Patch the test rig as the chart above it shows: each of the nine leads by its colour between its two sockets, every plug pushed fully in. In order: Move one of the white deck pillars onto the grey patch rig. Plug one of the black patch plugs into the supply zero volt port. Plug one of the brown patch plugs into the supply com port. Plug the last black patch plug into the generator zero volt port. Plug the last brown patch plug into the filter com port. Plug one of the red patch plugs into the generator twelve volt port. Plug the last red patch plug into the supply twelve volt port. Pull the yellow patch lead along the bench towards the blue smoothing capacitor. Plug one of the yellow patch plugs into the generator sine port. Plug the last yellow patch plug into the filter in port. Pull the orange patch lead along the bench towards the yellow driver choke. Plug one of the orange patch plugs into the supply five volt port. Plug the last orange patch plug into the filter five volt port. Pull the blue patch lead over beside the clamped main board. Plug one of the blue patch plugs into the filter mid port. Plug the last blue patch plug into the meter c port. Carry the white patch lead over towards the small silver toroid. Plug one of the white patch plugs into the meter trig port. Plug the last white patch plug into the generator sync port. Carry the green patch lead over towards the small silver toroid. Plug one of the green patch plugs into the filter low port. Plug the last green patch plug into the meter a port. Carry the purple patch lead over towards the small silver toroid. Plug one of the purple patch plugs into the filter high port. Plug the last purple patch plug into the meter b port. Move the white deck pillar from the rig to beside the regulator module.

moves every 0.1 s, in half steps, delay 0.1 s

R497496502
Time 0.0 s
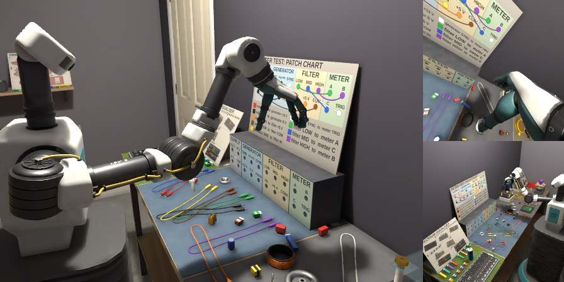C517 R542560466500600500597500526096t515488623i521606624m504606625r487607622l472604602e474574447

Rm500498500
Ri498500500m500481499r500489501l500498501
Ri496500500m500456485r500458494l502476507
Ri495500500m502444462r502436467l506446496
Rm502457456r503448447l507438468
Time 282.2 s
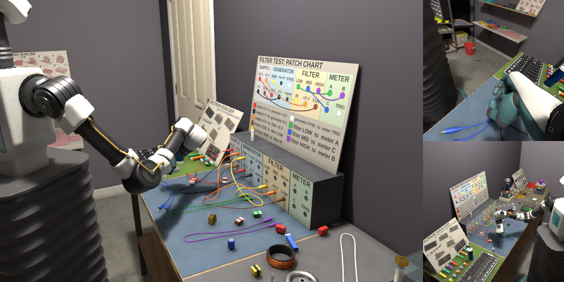C517 R444634555466591476431493572003t518534606i518560608m506543574r490540566l479539560e440603484

B482467538
B483470535
B484473532
B486475529
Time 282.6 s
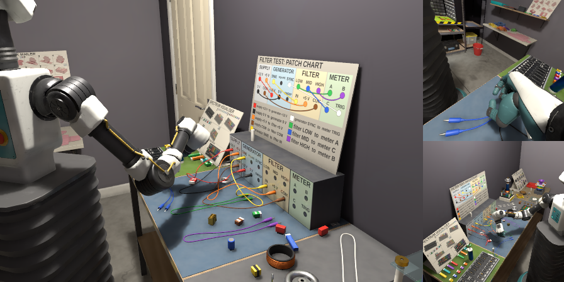C517 R446634553469591472423493564003t518534606i518560608m506543574r490540566l479539560e450603482

B488479525
B490482522
B491486517
B493489513
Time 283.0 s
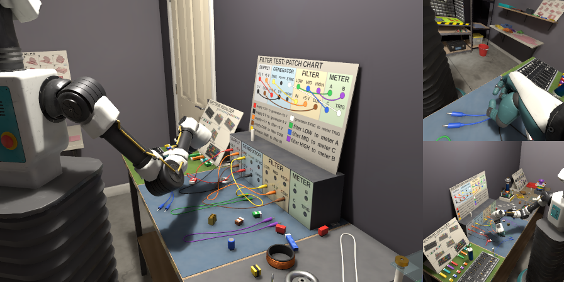C517 R447634552471591470419493558003t518534606i518560608m506543574r490540566l479539560e457603481

B496493508
B498497504
hold
hold
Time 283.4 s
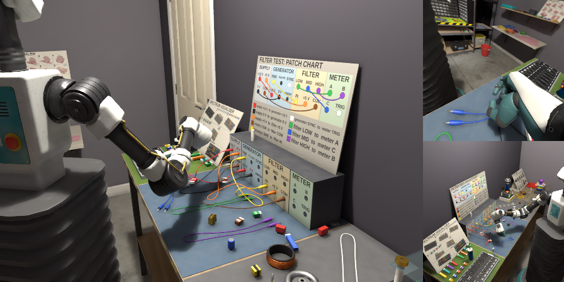C517 R448634552472591469417493556003t518534606i518560608m506543574r490540566l479539560e459603481

hold
hold
R506508488503492500500
R512520479506482501500
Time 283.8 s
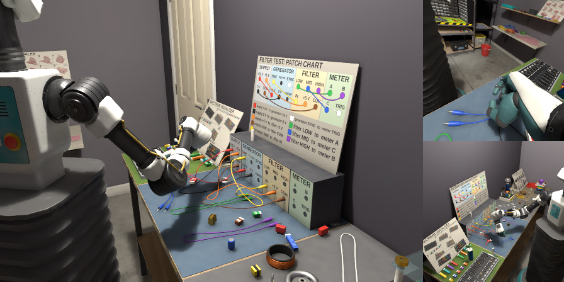C517 R448634552472591469417493556003t518534606i518560608m506543574r490540566l479539560e459603481

R519534466508472501500
R522540459510466500500
R524542455512466499500
R523540458512466499500
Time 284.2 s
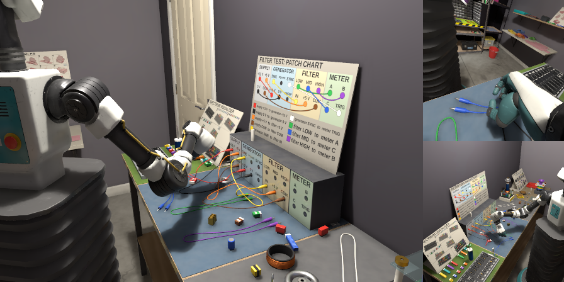C517 R452640546476592469409490541003t518534606i518560608m506543574r490540566l479539560e460603480

R519532466510472500500
R512522476506480501500
R506512485503488500500
hold
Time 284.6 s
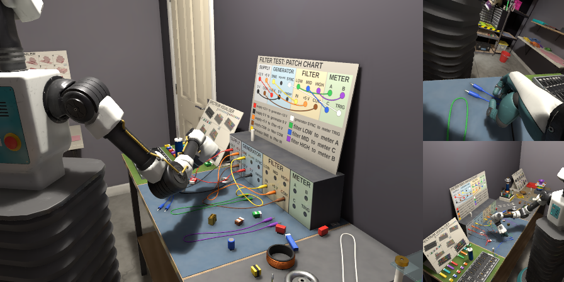C517 R456648539482594472403488522003t518534606i518560608m506543574r490540566l479539560e460603478

hold
hold
R492504496500506500500
R488514491500512500500
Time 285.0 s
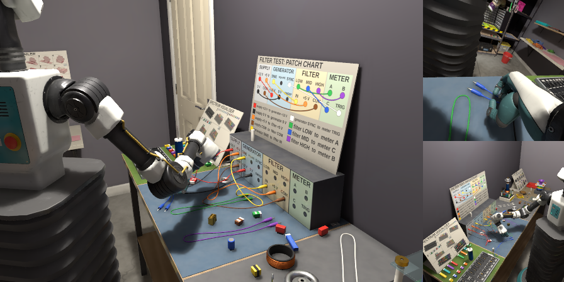C517 R456648539482594472403488520003t518534606i518560608m506543574r490540566l479539560e459604478

R483526483502518499500
R480534480502520499500
R483536480
R489532486500506500500
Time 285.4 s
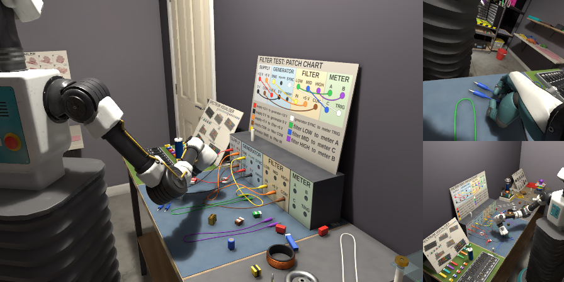C517 R453654536480594474406488531003t518534606i518560608m506543574r490540566l479539560e460605471

R492524493
R496520498
hold
hold
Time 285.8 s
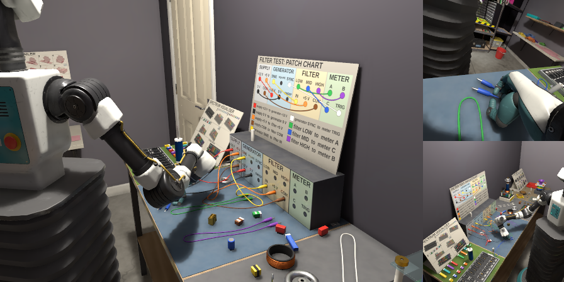C517 R453659534479594475406488532003t519534605i518560608m506543574r490540566l479539560e458606469

R497504500t499499502
hold
Rt498498503
hold
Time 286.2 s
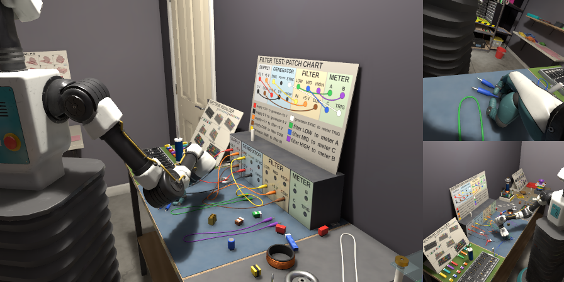C517 R453659534480595475406488532002t519535604i518560608m506543574r490540566l479539560e458606469

Rt498499503i501497500
R496502501t499503502i501495500
Ri501495500
R496502501i500495499
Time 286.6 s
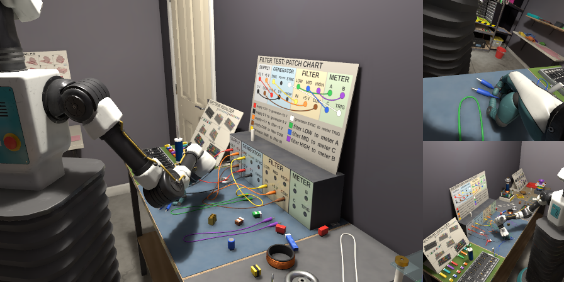C517 R453659534480595475406488532000t519536605i519557608m506543574r490540566l479539560e458606469

R496500501t499501501i500495499
Rt499501501i501495499
Rt499496501i501495499
Rt499499500i500498499r500500499
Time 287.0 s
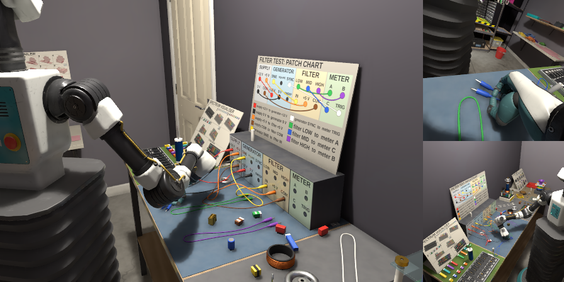C517 R453659534480595475406488532000t519538606i519553609m506543574r490540566l479539560e458606469

R497500500t499502499i500496498m500500497r500500497l500500498
hold
Rm500500497r500500497l501500497
R497500500m500500497r500500497
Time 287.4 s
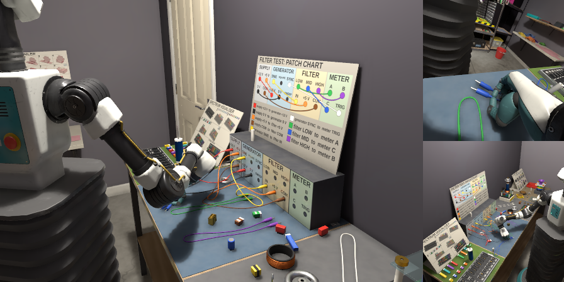C517 R453659534479595475406488532000t519538605i519552608m506544572r490540564l479539558e458606469

Rm500500497r500500497l501501497
R497502500m500500497
Rm500500497r500501498
R497500500l500501499
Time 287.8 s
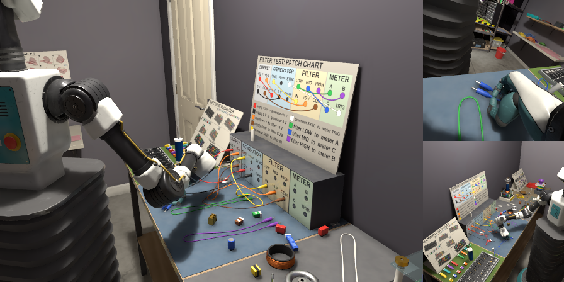C517 R453659534479595475406488532000t519538605i519552608m507544568r490540561l479540555e458606469

Rr500501499l500501499
Rr500501499
hold
hold
R497496500496498488500
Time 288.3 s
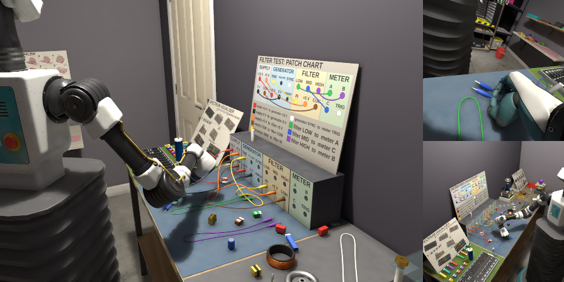C517 R453659534479595475406488532000t519538605i519552608m507544567r490541559l479541554e458606469

R497492500491498477500
R497486500493498480500
R500482503496500491500
R506482511499504498500m500500501r500500501
